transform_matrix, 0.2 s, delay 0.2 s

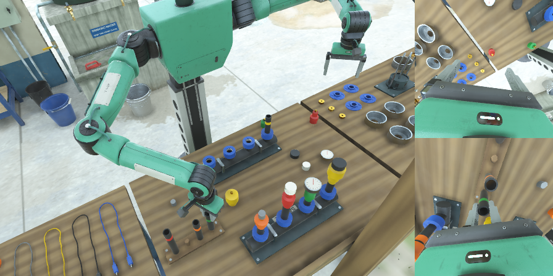R 659 -276 126, 1 -1 -100, -90 -44 -1, 24. L 492 455 320, 0 0 -100, -73 -69 0, 108. Base. Camera 1093 -414 983, -64 26 -72, 48 87 -11
right matrix: 0.444 -0.896 0.011 0.659 -0.896 -0.444 -0.006 -0.276 0.010 -0.007 -1.000 0.126; gripper: 0.024
left matrix: 0.687 -0.727 0.001 0.492 -0.727 -0.687 0.000 0.455 0.001 -0.001 -1.000 0.320; gripper: 0.108
base: 0.000 0.000 0.000

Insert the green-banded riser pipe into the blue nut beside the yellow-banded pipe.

right matrix: 0.633 -0.774 0.010 0.625 -0.774 -0.633 -0.006 -0.227 0.011 -0.003 -1.000 0.180; gripper: 0.018
left matrix: 0.687 -0.727 0.001 0.491 -0.727 -0.687 0.000 0.455 0.001 -0.001 -1.000 0.320
